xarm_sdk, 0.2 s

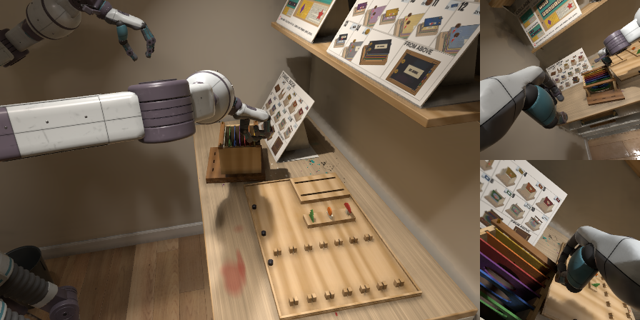R 891 40 170, 9 -6 -99, 95 -29 10, 0, tips 24 49 132, 28 64 134, 9 54 81. L 587 393 463, 11 -1 -99, -99 11 -11, 30, tips 21 -33 153, 30 -83 155, 6 -83 155. Base. Camera 408 -855 746, 34 77 -54, 90 -44 -5
right.set_servo_cartesian([890.8, 39.9, 170.3, 174.1, 1.7, 72.9])
right.set_gripper_position(0)
right.move_thumb(23.9, 49.4, 132.5)
right.move_index(28.4, 63.6, 134.2)
right.move_middle(9.0, 53.9, 81.4)
left.set_servo_cartesian([587.2, 393.3, 463.4, -173.6, 0.2, -96.5])
left.set_gripper_position(212)
left.move_thumb(21.2, -32.8, 153.4)
left.move_index(29.6, -82.8, 155.0)
left.move_middle(5.8, -83.0, 154.7)
base.move(0.0, 0.0, 0.0)

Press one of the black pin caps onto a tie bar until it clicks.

right.set_servo_cartesian([890.8, 39.8, 168.2, 174.1, 1.8, 73.0])
right.move_thumb(25.1, 58.6, 128.0)
right.move_index(29.7, 56.0, 130.3)
right.move_middle(9.0, 54.9, 79.0)
left.set_servo_cartesian([587.8, 393.1, 463.3, -173.6, 0.2, -96.5])
left.set_gripper_position(213)
left.move_thumb(21.4, -33.1, 153.5)
base.move(-0.1, 0.0, 0.0)
